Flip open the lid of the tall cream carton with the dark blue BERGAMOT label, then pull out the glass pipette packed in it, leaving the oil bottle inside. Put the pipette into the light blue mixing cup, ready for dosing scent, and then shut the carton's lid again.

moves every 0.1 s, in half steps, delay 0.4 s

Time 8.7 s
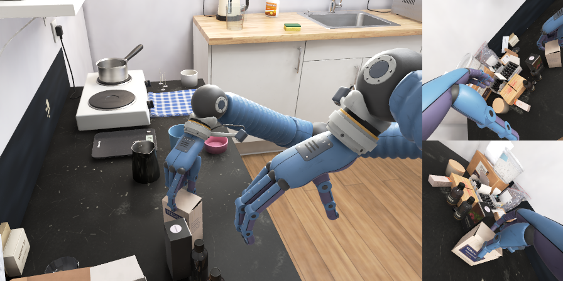C531 R487639411494599490445488417035t515509644i514582642m507536572r491534561e592647495 L531594347500600500598500520116t515527639i523389642m506389642r489389637e605548238

R498488490530500481500r500501499
R496490489528500480500
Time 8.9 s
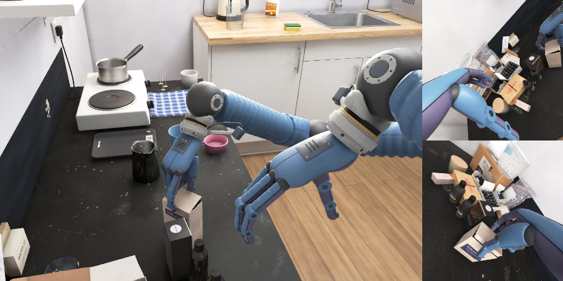C531 R487638411500600499444499417035t515509644i515581642m507536570r491534561e588643492 L531594347500600500598500520116t515527639i523389642m506389642r489389637e605548238

R495490490527500481500t500504501i500495500 L503496500
R498492493518500489500t500502500i500498500r500499500
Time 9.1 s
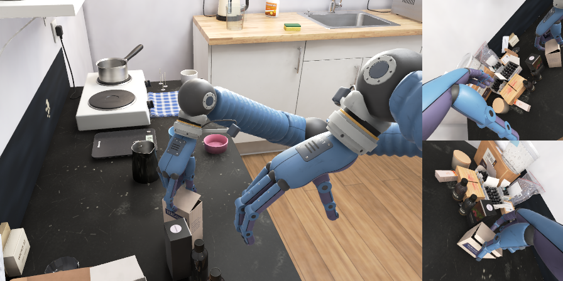C531 R487636411508599509445512418035t515509644i515581642m506536569r491534560e583639488 L531594347500600500598500520116t515527639i523389642m506389642r489389637e605548238

Rt500501500i500501500m500500501r500499501
Rt500499500
